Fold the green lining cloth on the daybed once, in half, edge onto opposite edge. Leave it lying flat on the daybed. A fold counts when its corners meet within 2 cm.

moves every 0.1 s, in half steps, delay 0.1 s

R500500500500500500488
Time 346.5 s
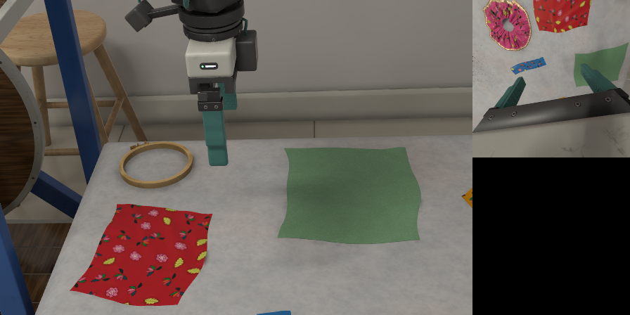C533 R488612440500600500508500600110

R511502506
R531502518500500500467
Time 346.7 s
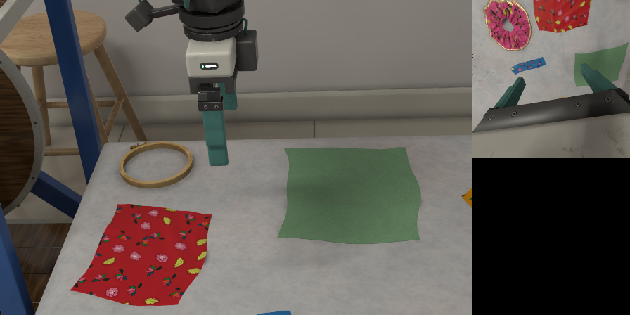C533 R488612440500600500508500600110

R550508528
R565518535500502500472
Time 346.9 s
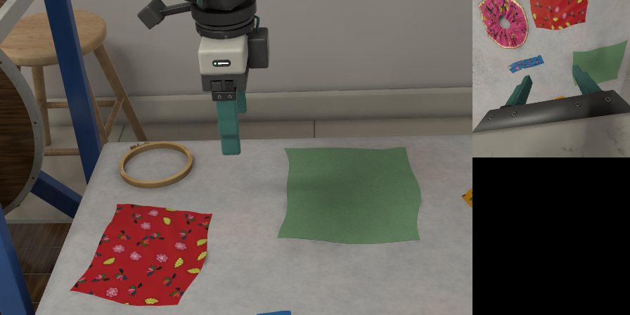C533 R493612443500600500508500600077

R574532540
R577544543500502500481
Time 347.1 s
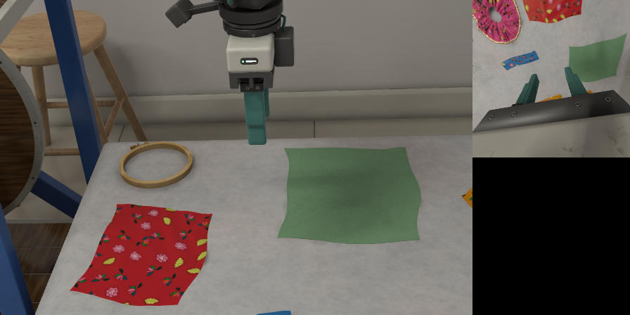C533 R501615447500600500509500600052

R574556542
R568566538
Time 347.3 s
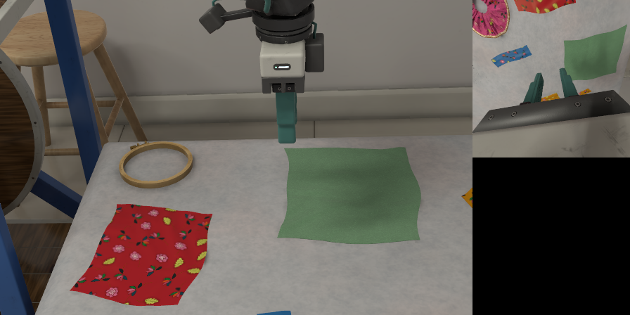C533 R509620451499600500510501600033

R563574534
R557580531501502497500
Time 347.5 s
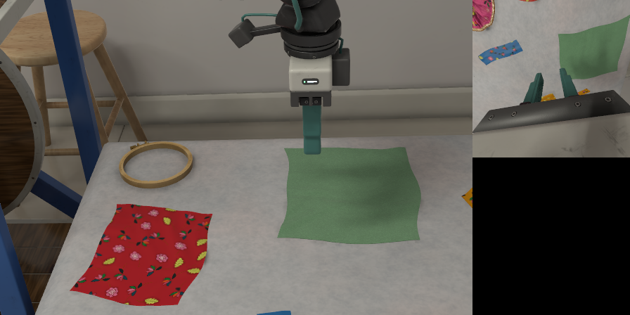C533 R517628455499600500510500600033

R547580527
R536576520
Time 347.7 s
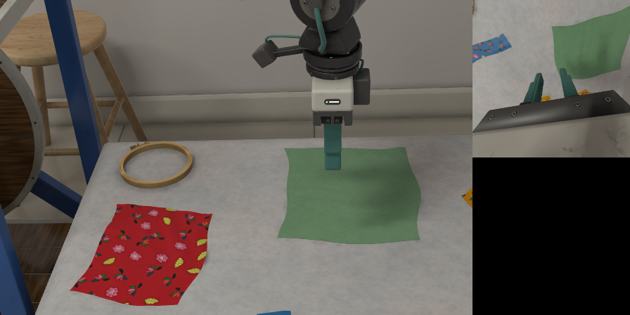C533 R523637459500600500510500599033

R527566515
R521556511
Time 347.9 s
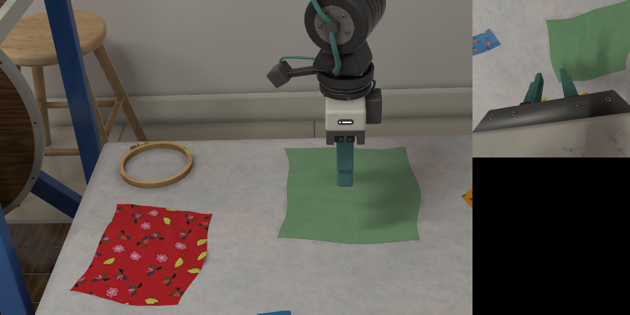C533 R526646461500600500511500599033

R514540508
R506528504500500500500
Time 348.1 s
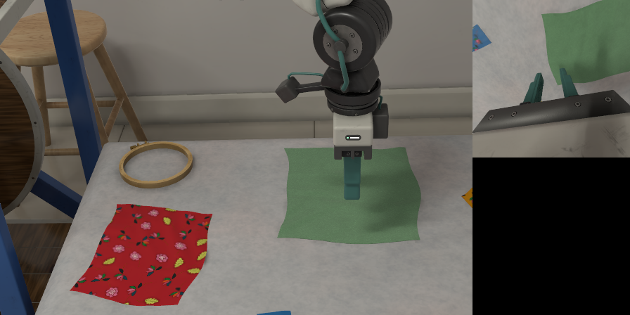C533 R528651462500600500511500599033

R503514501
hold
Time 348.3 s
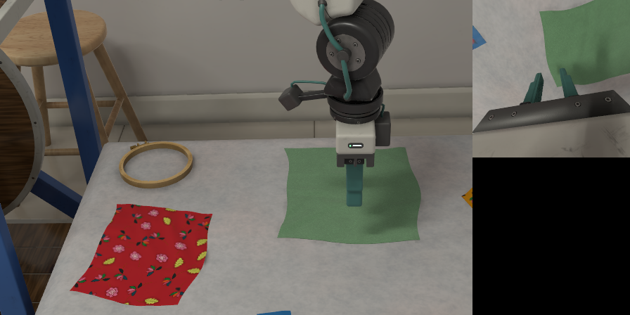C533 R529653462500600500511500599033

hold
R500502500
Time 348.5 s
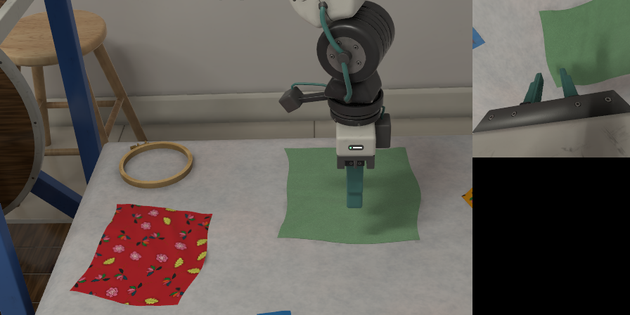C533 R529654462500600500511500599033

R497522503
R494544507
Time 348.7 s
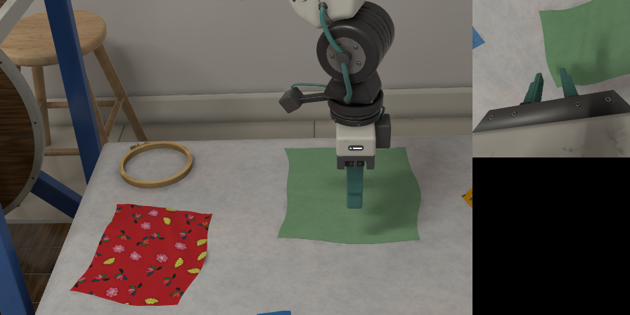C533 R529654462500600500511500599033

R492560507
R494566507
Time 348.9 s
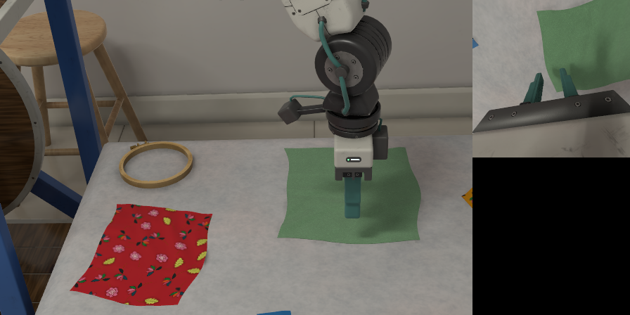C533 R528659463500600500511500599033

R496556506
R497540503
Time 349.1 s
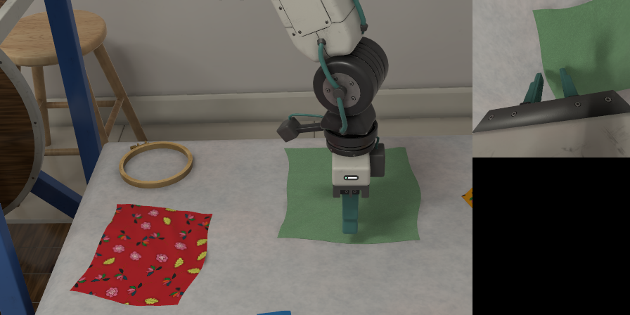C533 R528668464500600500511500599033

R500524500
R498514501
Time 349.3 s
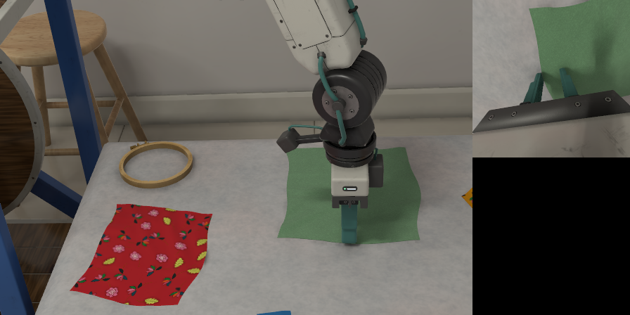C533 R527672464500600500511500599033

R500506500
hold
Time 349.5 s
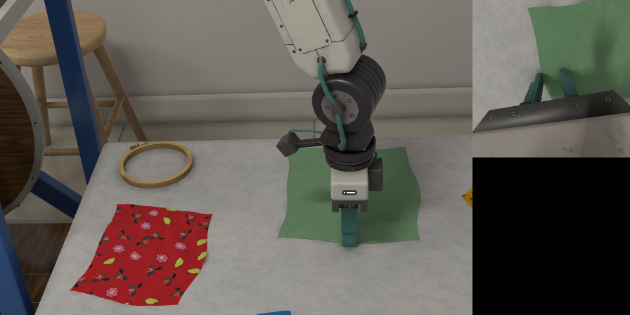C533 R527673464500600500511500599033

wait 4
R500506500
hold
hold
R500506500500500500490
hold
hold
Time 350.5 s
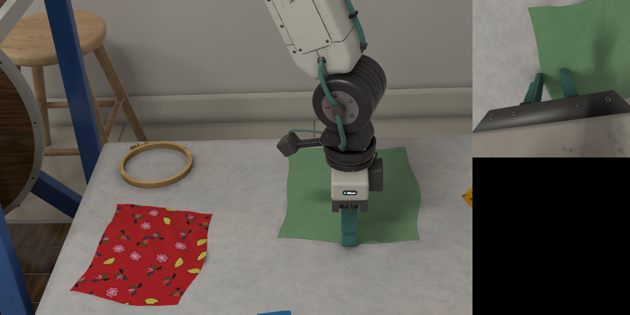C533 R527673464500600500510500599033

hold
hold
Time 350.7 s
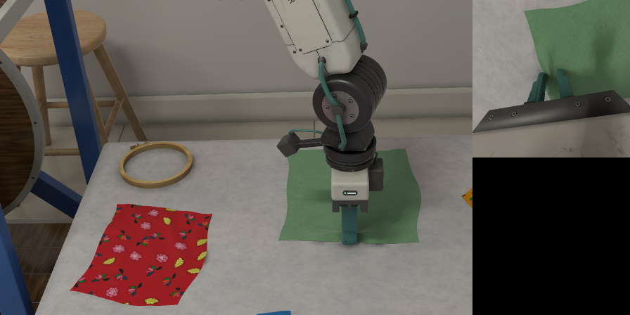C533 R528673464500600500511500599023

hold
R498506501500500500492
hold
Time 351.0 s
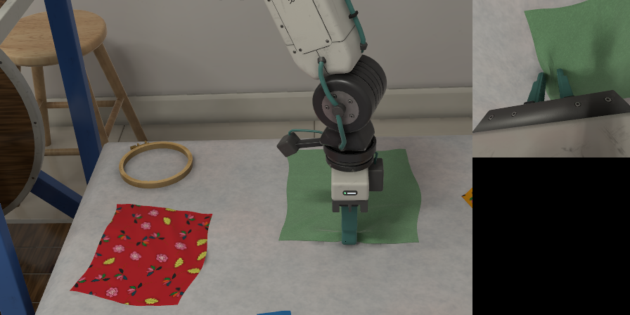C533 R528673464500600500510500599016

hold
hold
R498506501500502500493
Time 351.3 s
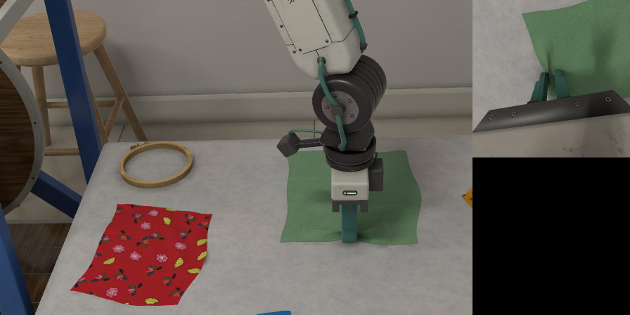C533 R528673464500600500510500599016

R497506499
R497506499500500500495
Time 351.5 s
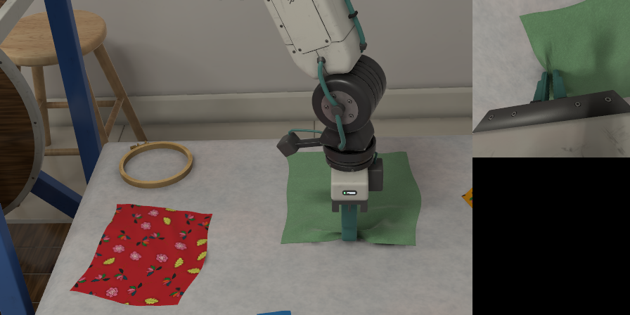C533 R528673464500600500511500599009

R498506501500500500495
hold
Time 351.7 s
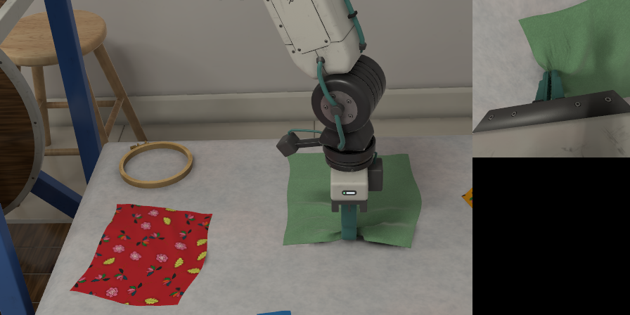C533 R528673464501600500511500599004

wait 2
R498508501499498503490
hold
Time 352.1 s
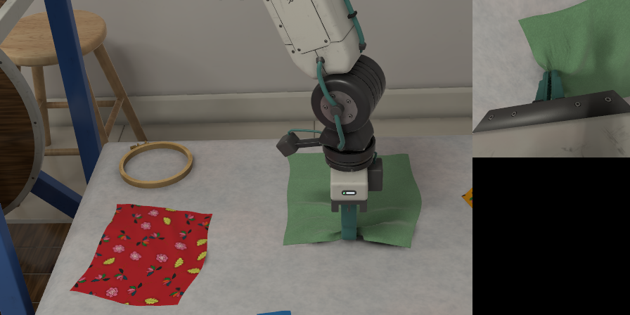C533 R528673464501600500511500599004

R497506499500500500500
hold
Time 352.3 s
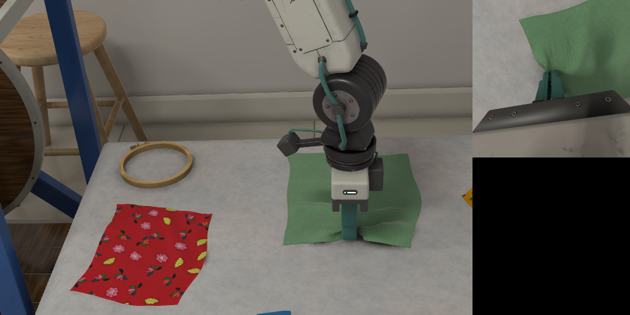C533 R528673464500600500511500599004

hold
hold
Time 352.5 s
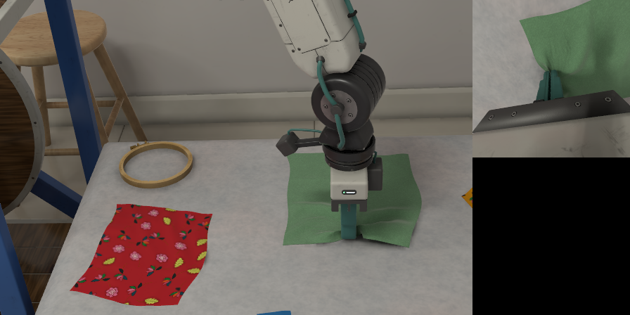C533 R527673464500600500511500599002

R500508500498500501500
R499502503488500503500
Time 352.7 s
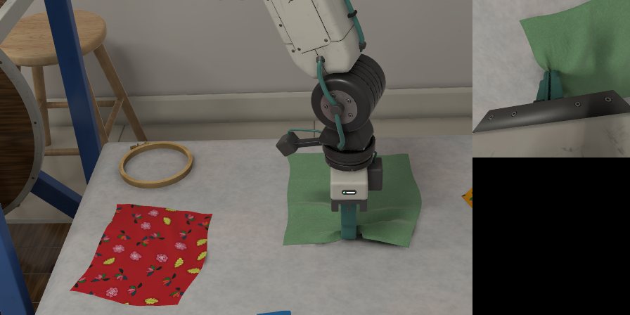C533 R527673464500600500511500599002

R500494504477500502500
R500490506471500503500
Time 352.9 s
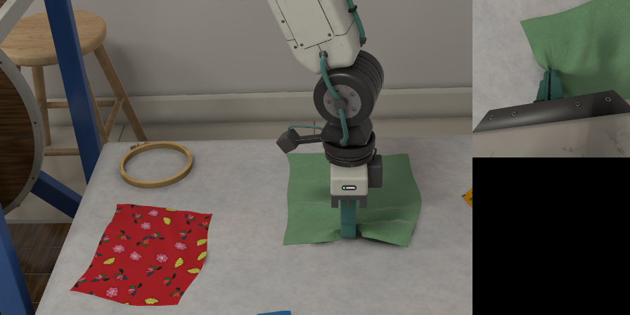C533 R527672464499600494511506599002

R500488511467500504500
R502488516463500504500
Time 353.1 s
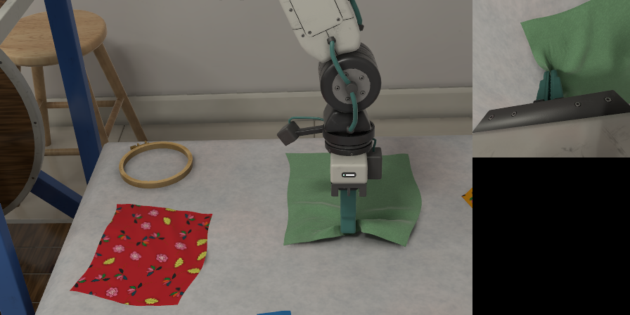C533 R527671465498599483511517598002

R504488522463500504500
R504488533465500503500
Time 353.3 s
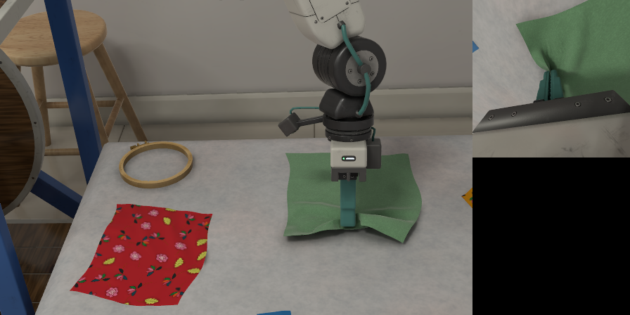C533 R528670467496595470510531595002

R504488543465500503500
R506488554473500502500
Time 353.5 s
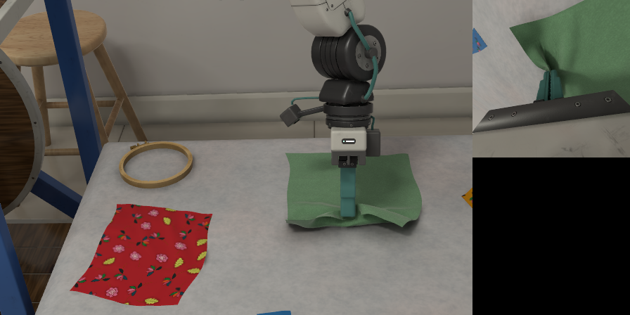C533 R528668471495590457510543590002

R507488562483500500500
R507490568
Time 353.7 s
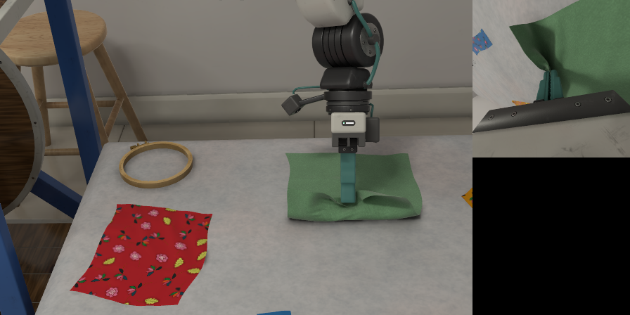C533 R529667478495586449509551585002

R506492571498500501500
R505492567
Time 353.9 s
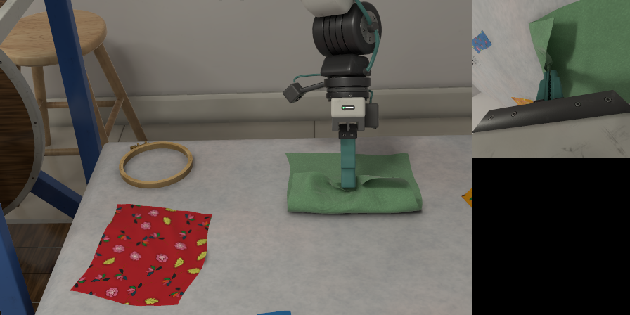C533 R530666483495585447509553584002

R505492562
R506494554
